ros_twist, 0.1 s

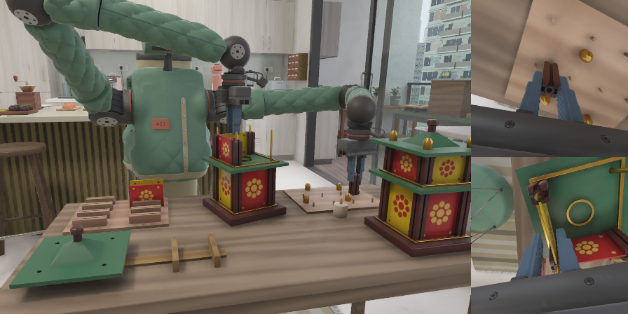R 584 139 983, 0 0 -100, 97 24 0, 20. L 622 522 828, 0 0 -100, 11 -99 0, 20. Camera 1490 -108 1115, -94 26 -22, 27 96 1

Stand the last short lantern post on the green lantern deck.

right_twist: {linear: {x: -0.030, y: -0.104, z: 0.117}, angular: {x: 0.00, y: 0.00, z: -0.13}}
right_gripper: {position: 0.020}
left_twist: {linear: {x: 0.004, y: -0.017, z: 0.126}, angular: {x: 0.00, y: 0.00, z: 0.00}}
left_gripper: {position: 0.000}
